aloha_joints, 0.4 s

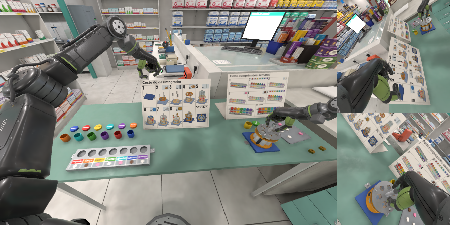R joints 95 63 -99 66 119 -55 -43, 577 -424 133, 3 1 -100, 80 60 3, 17, tips 15 25 124, 15 69 125, 6 44 73, -10 40 66, -21 40 59. L joints 105 37 -80 63 106 -78 -22, 603 200 321, 0 0 -100, -64 77 0, 16, tips 17 -25 107, 17 -69 108, 7 -44 74, -10 -41 66, -21 -39 60. Torso joints 455. Base. Camera 107 15 553, 74 14 -65, 19 -98 0
[1.831, 0.653, -1.391, 1.098, 1.853, -1.361, -0.376, 0.17, 0.017, -0.025, 0.107, 0.017, -0.069, 0.108, 0.007, -0.044, 0.074, -0.010, -0.041, 0.066, -0.021, -0.039, 0.060, 1.654, 1.100, -1.729, 1.151, 2.074, -0.969, -0.751, 0.17, 0.015, 0.025, 0.124, 0.015, 0.069, 0.125, 0.006, 0.044, 0.073, -0.010, 0.040, 0.066, -0.021, 0.040, 0.059, 0.455, 0.000, 0.000, 0.000]

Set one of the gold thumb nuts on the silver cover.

[1.817, 0.662, -1.394, 1.116, 1.849, -1.345, -0.373, 0.17, 0.016, -0.025, 0.107, 0.017, -0.068, 0.108, 0.007, -0.044, 0.073, -0.010, -0.040, 0.066, -0.021, -0.039, 0.060, 1.685, 1.088, -1.682, 1.116, 2.086, -1.098, -0.816, 0.23, 0.015, 0.021, 0.124, 0.015, 0.073, 0.125, 0.006, 0.044, 0.074, -0.010, 0.040, 0.065, -0.021, 0.039, 0.059, 0.463, 0.000, 0.000, 0.000]
